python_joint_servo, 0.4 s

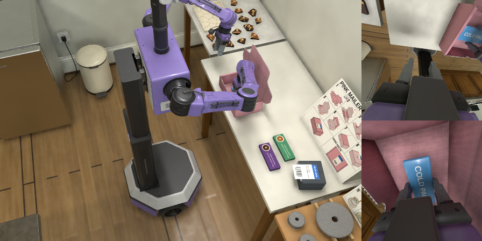R joints 80 11 72 78 -73 -82 4, 485 9 32, -1 -1 -100, 100 -1 -1, 57. L joints 95 62 74 108 -44 -99 75, 428 241 164, -26 -17 -95, 5 -99 16, 43. Torso joints 831. Base. Camera -202 -1156 1626, 16 56 -82, 96 -29 -1
right.servo_j([1.391, 0.187, 1.258, 1.364, -1.268, -1.429, 0.071])
right.gripper.move(0.057)
left.servo_j([1.652, 1.085, 1.296, 1.886, -0.763, -1.724, 1.302])
left.gripper.move(0.043)
torso.move(0.831)
base.move(0.000, 0.000, 0.000)

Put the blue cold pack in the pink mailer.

right.servo_j([1.374, 0.176, 1.245, 1.339, -1.287, -1.402, 0.054])
right.gripper.move(0.047)
left.servo_j([1.652, 1.084, 1.296, 1.885, -0.763, -1.725, 1.301])
